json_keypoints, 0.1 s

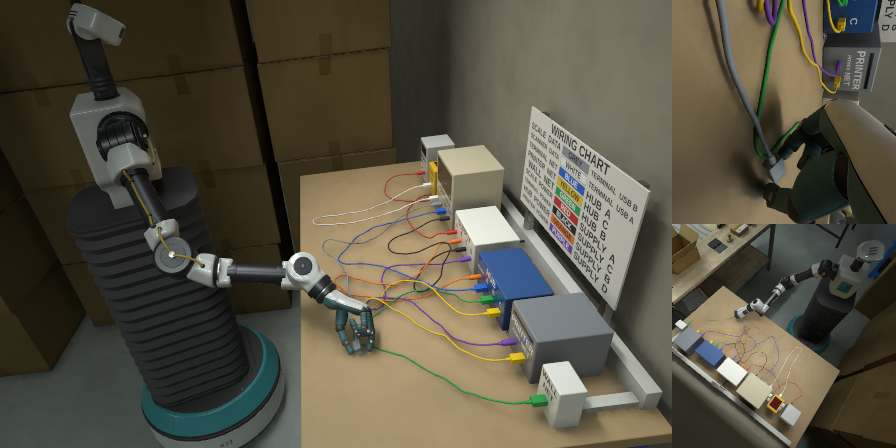R 411 -722 853, -18 -70 -70, 97 -25 0, 15, tips 15 26 124, 15 68 125, 7 43 74, -10 40 66, -21 39 59. Base. Camera 176 -1424 1658, 25 81 -53, 93 -35 -10
{"arm": {"points": [432.2, -638.4, 936.2, 394.3, -717.7, 852.7, 427.8, -726.2, 852.8], "thumb": [14.8, 26.0, 124.2], "index": [15.2, 67.7, 125.4], "middle": [6.6, 43.5, 74.0], "ring": [-9.7, 40.1, 66.1], "little": [-21.4, 38.8, 59.2]}, "base": [0.0, 0.0, 0.000]}

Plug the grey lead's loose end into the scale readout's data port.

{"arm": {"points": [433.6, -633.5, 936.3, 395.9, -712.9, 852.8, 429.2, -721.4, 853.0], "thumb": [15.1, 26.0, 124.2], "index": [15.1, 67.9, 125.4], "middle": [6.6, 43.5, 73.6], "ring": [-9.8, 40.1, 65.6], "little": [-21.2, 38.8, 59.3]}, "base": [-0.1, -0.1, 0.000]}
